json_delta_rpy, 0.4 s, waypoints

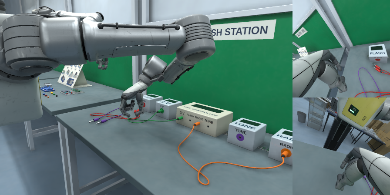R 468 -86 88, -3 -7 -100, -91 42 0, 9, tips 17 33 122, 18 69 124, 6 47 80, -11 43 71. L 525 244 253, 4 -5 -100, -76 -64 1, 9, tips 17 -33 122, 18 -69 124, 7 -47 80, -11 -43 71. Base. Camera -13 -731 376, 63 73 -25, 76 -65 0

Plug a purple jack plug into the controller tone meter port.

{"right": {"position": {"x": -1.8, "y": 107.6, "z": -13.5}, "rotation": {"roll": 0.8, "pitch": -0.2, "yaw": -33.1}, "grip": 0.08, "thumb": {"thumb_x": 0.2, "thumb_y": 0.7, "thumb_z": -0.6}, "index": {"index_x": -0.5, "index_y": -0.5, "index_z": -0.7}, "middle": {"middle_x": -0.1, "middle_y": 0.1, "middle_z": 0.2}, "ring": {"ring_x": 0.0, "ring_y": 0.3, "ring_z": -0.7}}, "left": {"position": {"x": -0.8, "y": 3.8, "z": 1.2}, "rotation": {"roll": 0.2, "pitch": 0.2, "yaw": 0.1}, "grip": 0.09, "thumb": {"thumb_x": 0.7, "thumb_y": -0.3, "thumb_z": 0.1}, "index": {"index_x": 0.0, "index_y": 0.4, "index_z": 0.0}, "middle": {"middle_x": 0.0, "middle_y": -0.4, "middle_z": -1.0}, "ring": {"ring_x": 0.0, "ring_y": 0.0, "ring_z": 0.1}}, "base": {"forward": 0.4, "left": 0.0, "turn_left": 0.0}}
